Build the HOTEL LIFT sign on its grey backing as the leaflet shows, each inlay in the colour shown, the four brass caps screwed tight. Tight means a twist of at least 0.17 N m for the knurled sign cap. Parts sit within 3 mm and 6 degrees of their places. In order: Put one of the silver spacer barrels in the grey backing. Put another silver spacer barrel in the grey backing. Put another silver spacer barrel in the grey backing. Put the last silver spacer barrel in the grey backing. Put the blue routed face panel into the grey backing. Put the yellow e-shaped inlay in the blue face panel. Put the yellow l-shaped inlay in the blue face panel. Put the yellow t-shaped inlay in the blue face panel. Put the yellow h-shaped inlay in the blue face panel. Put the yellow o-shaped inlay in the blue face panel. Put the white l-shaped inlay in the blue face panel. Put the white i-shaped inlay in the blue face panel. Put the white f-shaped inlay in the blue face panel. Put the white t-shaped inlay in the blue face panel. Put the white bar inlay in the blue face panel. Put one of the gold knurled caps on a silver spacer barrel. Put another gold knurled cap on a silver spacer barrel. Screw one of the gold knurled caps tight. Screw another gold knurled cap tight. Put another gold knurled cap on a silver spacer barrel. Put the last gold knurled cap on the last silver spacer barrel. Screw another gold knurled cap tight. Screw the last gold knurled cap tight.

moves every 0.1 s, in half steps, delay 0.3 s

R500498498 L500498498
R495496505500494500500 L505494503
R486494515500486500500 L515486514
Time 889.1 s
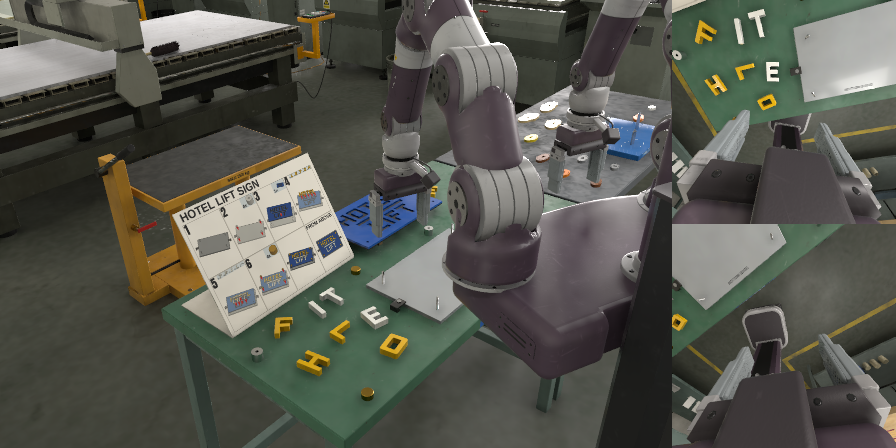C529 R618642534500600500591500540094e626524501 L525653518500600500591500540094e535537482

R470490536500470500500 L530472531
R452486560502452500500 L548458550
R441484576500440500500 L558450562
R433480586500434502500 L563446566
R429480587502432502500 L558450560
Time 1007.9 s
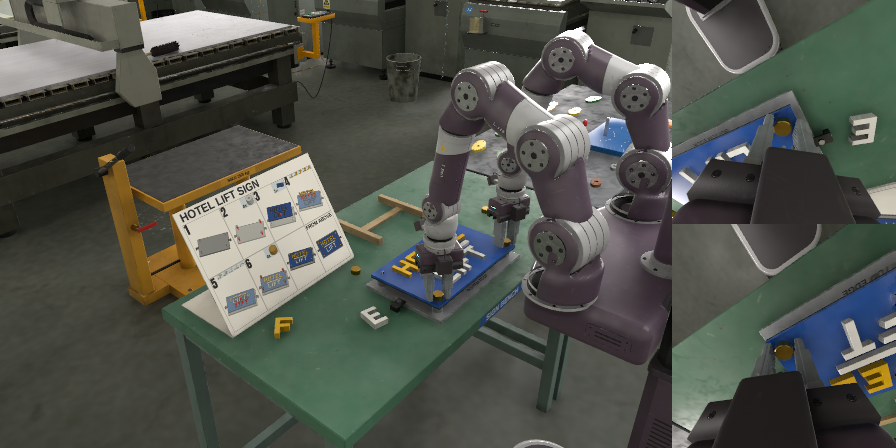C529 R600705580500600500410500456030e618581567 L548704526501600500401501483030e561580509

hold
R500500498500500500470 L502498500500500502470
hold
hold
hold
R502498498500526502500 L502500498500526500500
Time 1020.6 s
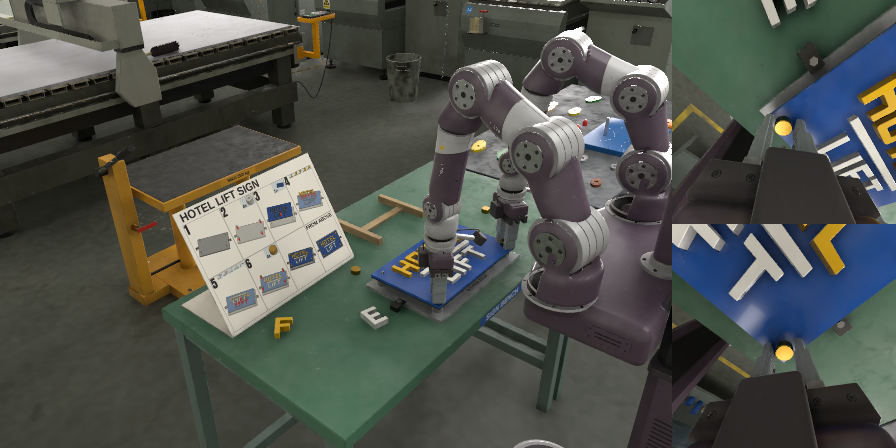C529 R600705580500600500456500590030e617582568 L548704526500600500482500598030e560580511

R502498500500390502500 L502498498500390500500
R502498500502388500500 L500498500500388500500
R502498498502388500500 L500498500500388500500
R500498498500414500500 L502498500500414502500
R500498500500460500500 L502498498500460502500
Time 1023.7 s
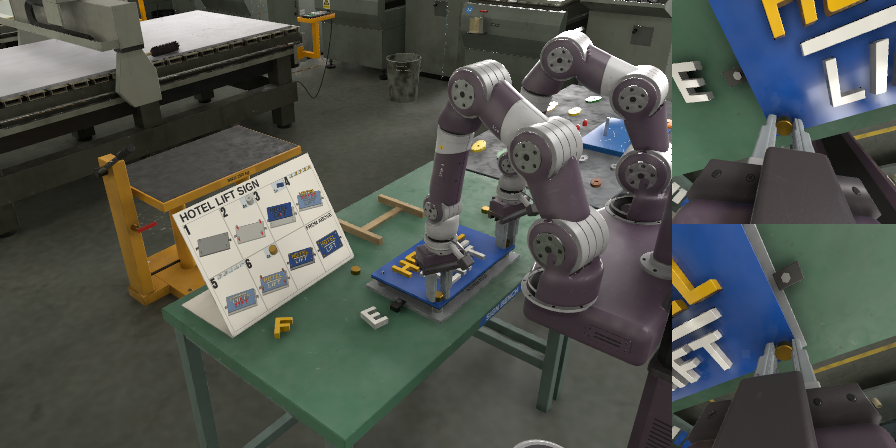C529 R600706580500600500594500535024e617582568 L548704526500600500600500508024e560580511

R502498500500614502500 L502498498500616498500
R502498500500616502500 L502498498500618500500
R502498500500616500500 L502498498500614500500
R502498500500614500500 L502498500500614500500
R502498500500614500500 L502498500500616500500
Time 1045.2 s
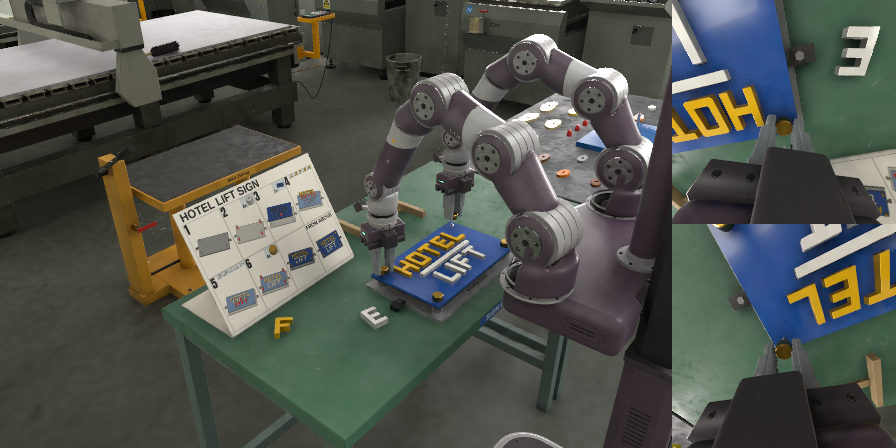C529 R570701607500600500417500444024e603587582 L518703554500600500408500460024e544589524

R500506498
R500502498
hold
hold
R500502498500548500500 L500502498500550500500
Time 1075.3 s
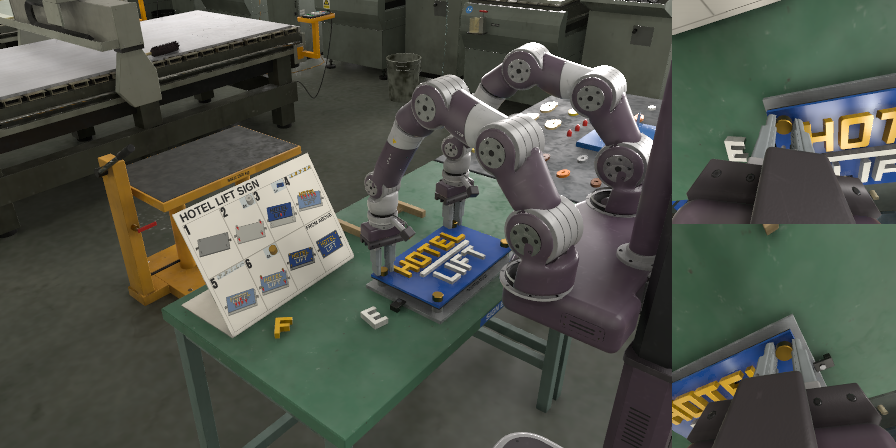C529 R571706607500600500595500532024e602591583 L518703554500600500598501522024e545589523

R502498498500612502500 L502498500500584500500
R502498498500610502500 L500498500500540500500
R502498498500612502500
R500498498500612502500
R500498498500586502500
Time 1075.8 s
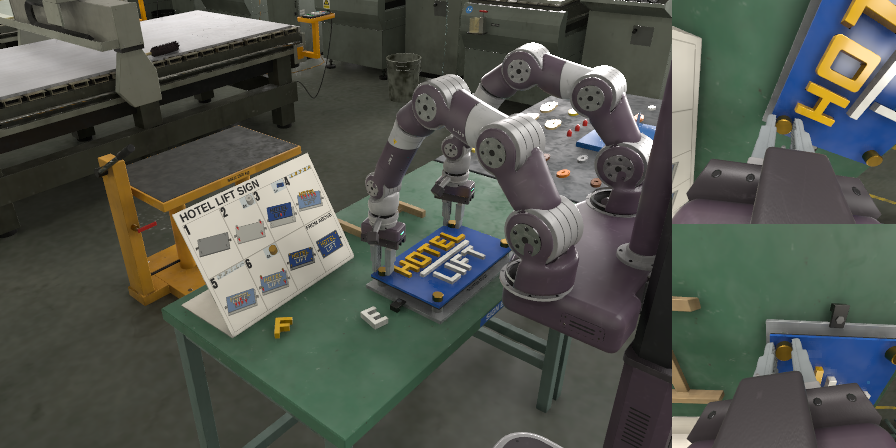C529 R571706607501600500575500434024e602591583 L519703554499600500585501447024e546589523

R502498500500542500500
hold
hold
L500498498500498500515
L500498498500498500505
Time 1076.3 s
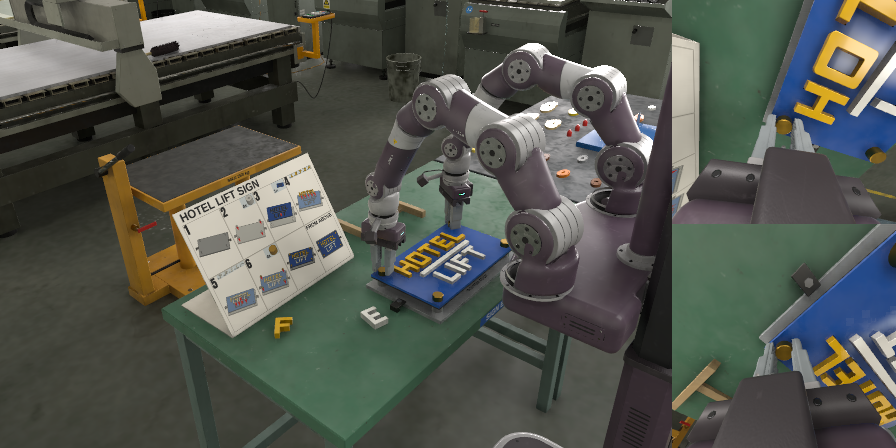C529 R571706607500600500524500403024e602591583 L519703554499600500584501446024e546589523

hold
hold
R502498500500506500500 L504500499500496500500
R502498500500532500500 L502504500500476500500
R502498500500562502500 L502506500500456500500
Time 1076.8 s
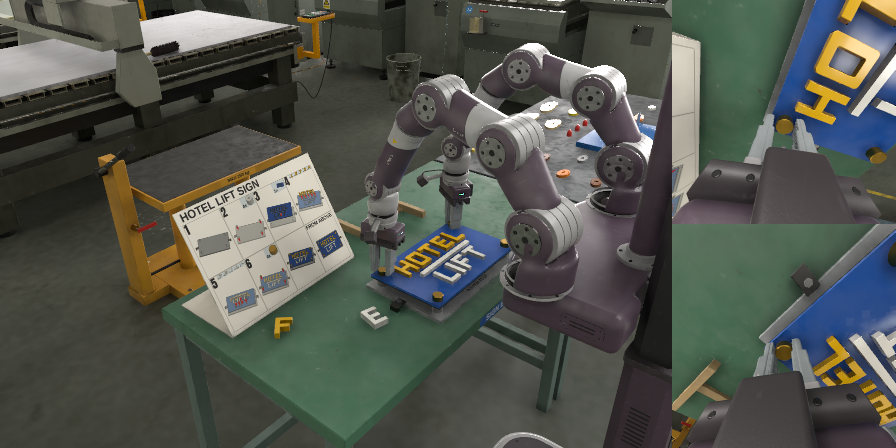C529 R571706607501600500524500403024e602591583 L518703554499600500585501447029e545589523

R500498500500576502500 L502504498500466500500
R500498500500572500500
R500498500500546500500
R502498500502518500500
R502498500
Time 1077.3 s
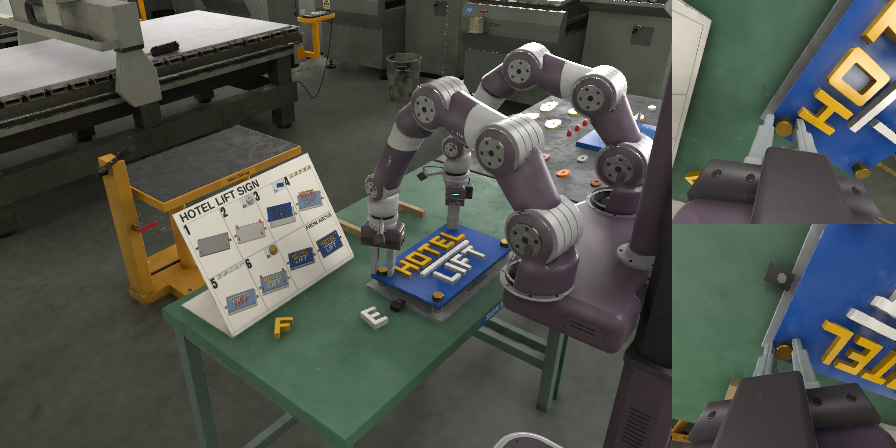C529 R571706607500600499473500404025e602591583 L518705554499600500594501467029e545590524

hold
L502498500500500500471
hold
hold
hold
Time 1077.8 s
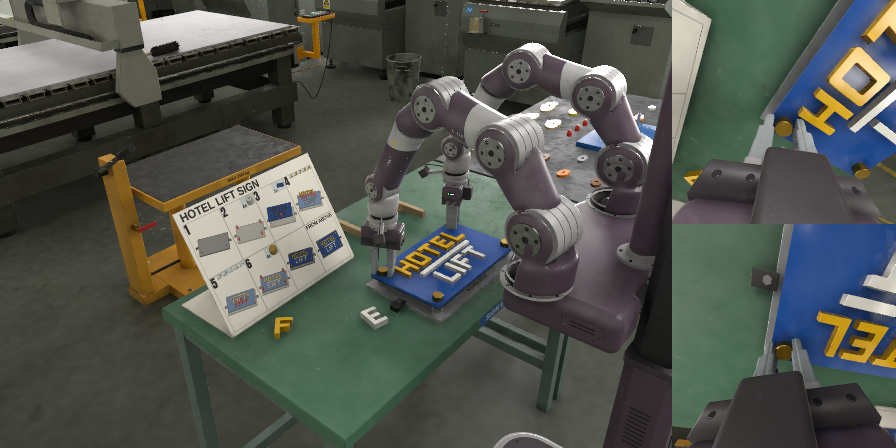C529 R571706607500600500465500406024e602591583 L519705554500600500594500467024e545590524

L502498500500506500500
L502498500500536500500
L502498500500566500500
L502498500500580500500
L500498500500584500500
L500498500500582498500
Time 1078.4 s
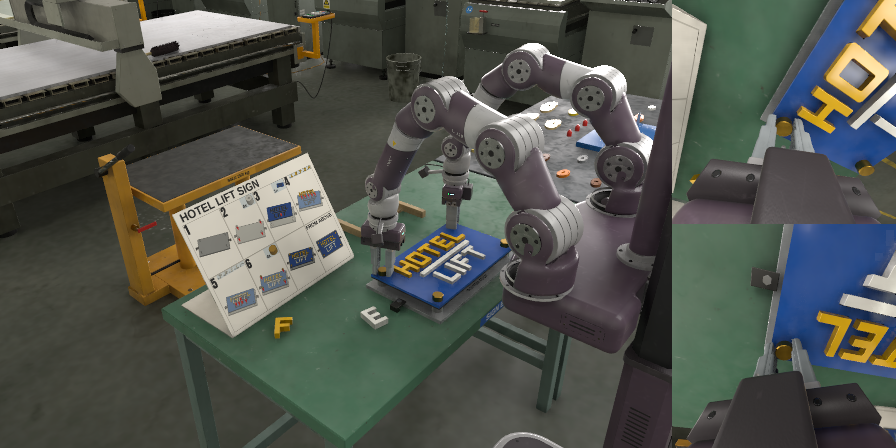C529 R571706607501600500465500406024e602591583 L519705554499600500587500450024e545590524

L500498500500576498500
L500498500500548500500
L500498500502518502500
hold
hold
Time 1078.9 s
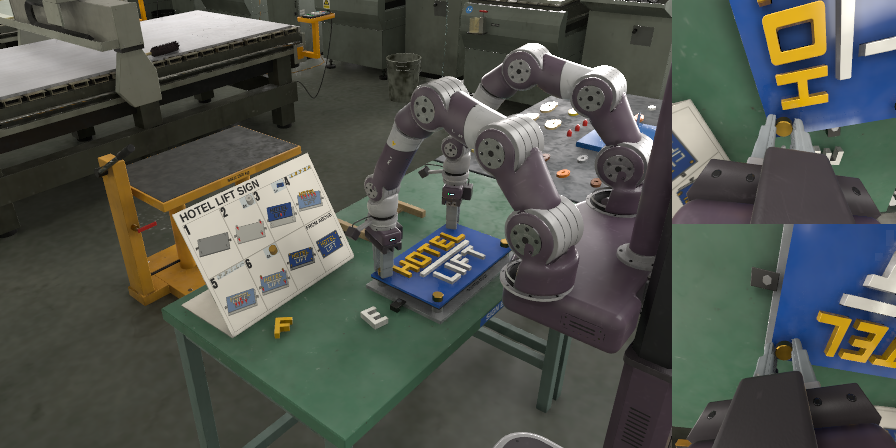C529 R571706607500600500465500406024e602591583 L519705553500600500531500405025e545590524

L502498500500534500500
L502498500500566500500
L502498500500576500500
L500498500502570500500
L500498500502546500500
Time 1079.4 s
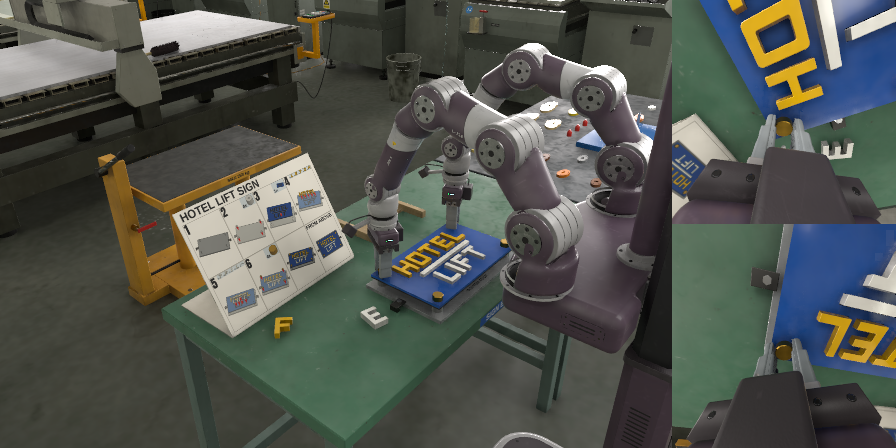C529 R571706607501600500465500406024e602591583 L519705553500600500511500401025e545590524

hold
L502498500
hold
R502498500500500500515 L502498500500502500514
R502498500500500500513 L502498500500502500505
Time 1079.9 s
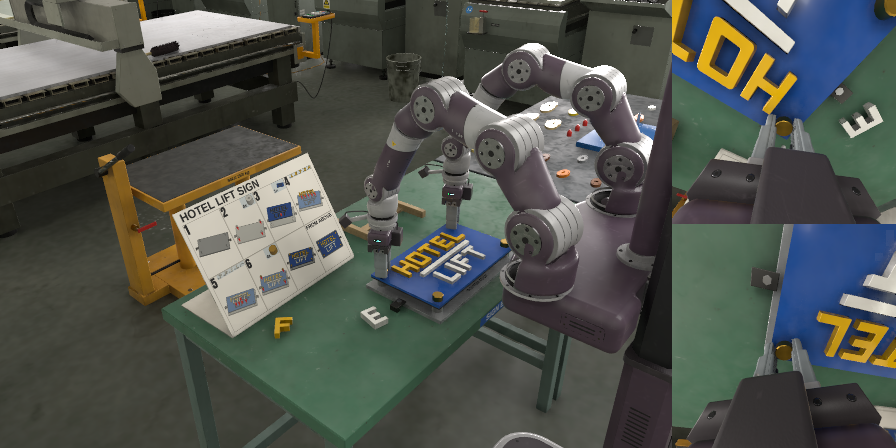C529 R571706607501600500465500406024e602591583 L518705554500600500470501405024e545590523

hold
hold
R502496498 L502496498
R502480498 L502480498500498500500
R508458499 L503462493500492500500
R539438501500508500500 L503444473500466500500
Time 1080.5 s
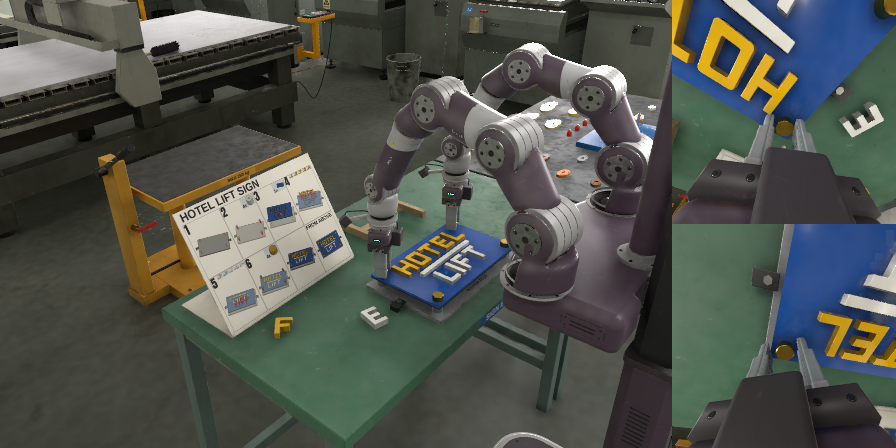C529 R571706607501600500465500406037e602591583 L518705554500600500469500405029e545590523

R572426505500516500500 L507436450500434500500
R597426506500522500500 L509440437500412500500
R612430510500528498500 L509450429498400500500
R616436509500532498500 L508456425498398500500
R614438509500532498500 L508456425498398500500
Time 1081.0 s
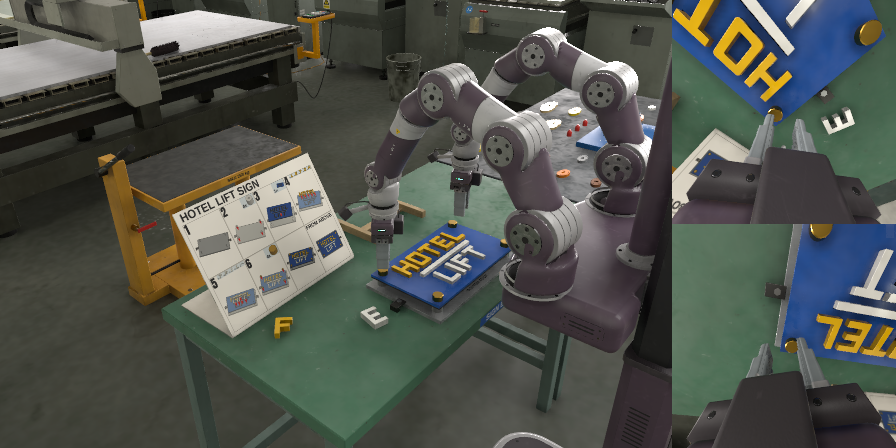C529 R581691608500600500458500409037e616577579 L519692546500600501504501400029e550578513

R616436509500534498500 L508454425498396498500
R614436509499534496500 L508454425498394498500
R601444506497528496500 L508456423498396498500
R582454505499522496500 L508456425498396500500
R558468504499516496500 L508456425498396500500
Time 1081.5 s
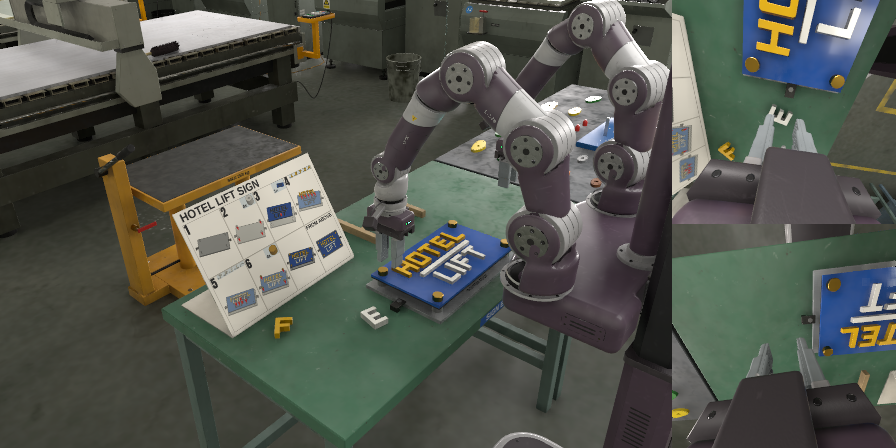C529 R612673611499600500433499426037e638564569 L521680526499600501585501448029e557567498

R537480503499510496500 L506456426498398498500
R518490501 L506460432498408498500
L505466442498420498500
L506476458498440498500
L503484473498462500500
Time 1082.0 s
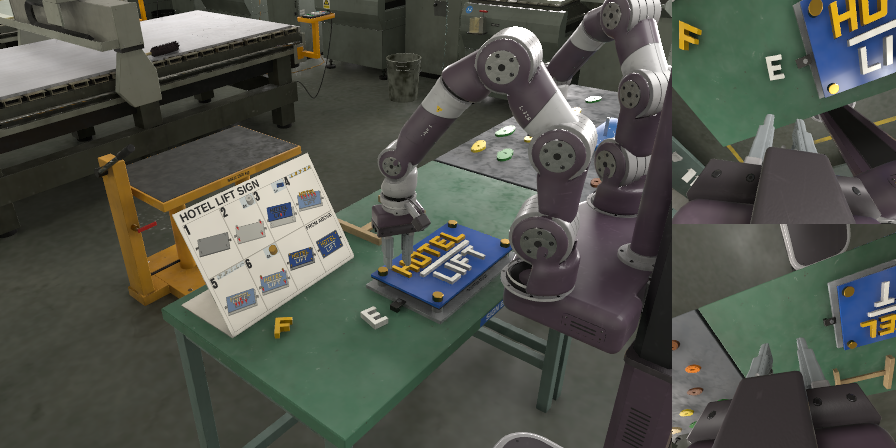C529 R629664612500600500422500438037e644561563 L523668506499600501591500541029e568560484

L501492486498482500500
hold
R500500500
hold
hold
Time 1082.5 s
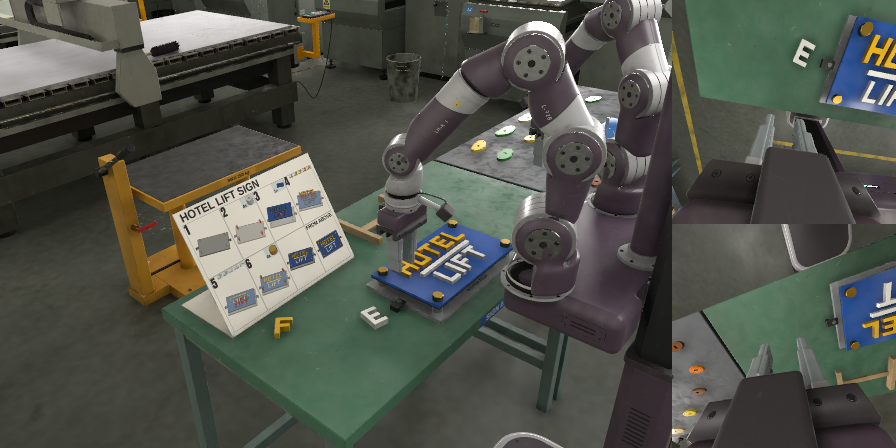C529 R629664612501600500422500438037e644561563 L524663498499600500568500573029e573559481

hold
hold
hold
hold
hold
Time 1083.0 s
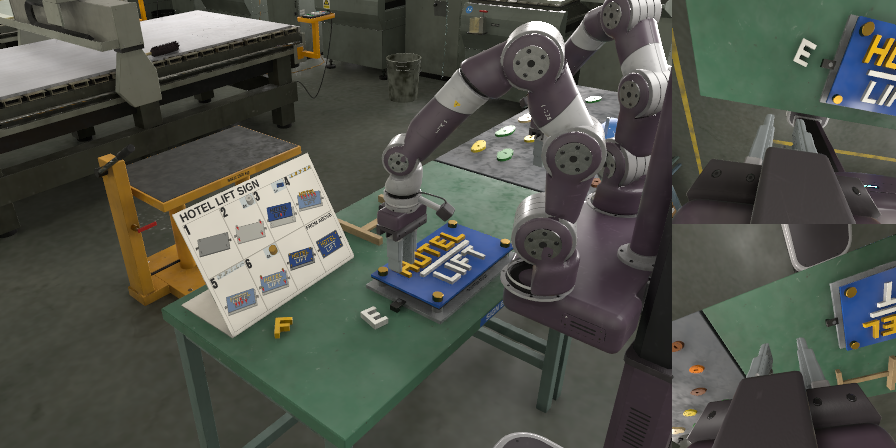C529 R629664612501600500422500438037e644561563 L524663498500600500568500573029e572559481

hold
hold
hold
hold
hold
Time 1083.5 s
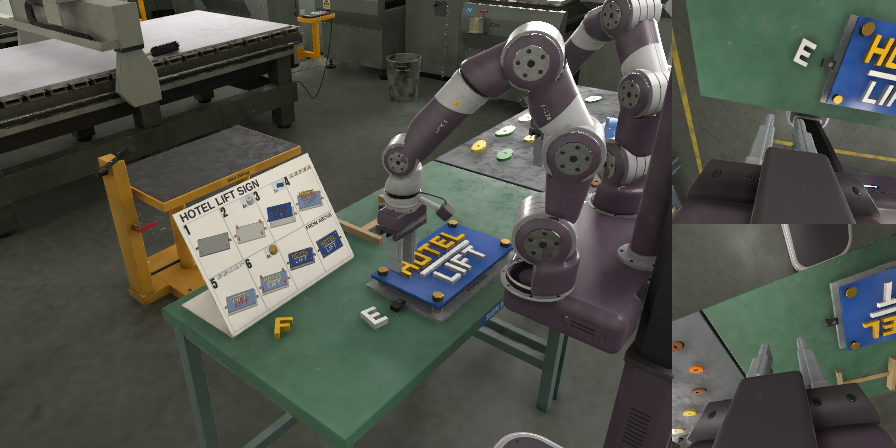C529 R629664612501600500422500438037e644561563 L524663498500600500568500573029e572559481

done
